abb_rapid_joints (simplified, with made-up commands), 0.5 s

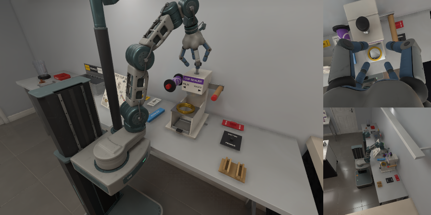R joints -86 22 3 53 25 100 100, 246 492 463, 12 41 -91, 52 -80 -29, 70, tips 0 -44 157, 45 0 157, 0 45 157, -45 0 157. Torso joints 593. Base. Camera 483 -283 647, -42 74 -52, 86 50 2
MoveAbsJ [-85.8,22.0,2.7,53.5,25.0,100.0,99.7], v10, fine, tool0;
g_MoveTo 70.4;
Set_thumb [0.0,-44.3,156.9];
Set_index [44.7,0.0,157.1];
Set_middle [0.0,45.1,157.3];
Set_ring [-45.3,0.0,156.8];
Set_torso [592.9];
Set_base [0.0,0.0,0.0];

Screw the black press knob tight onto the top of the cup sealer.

Stop;
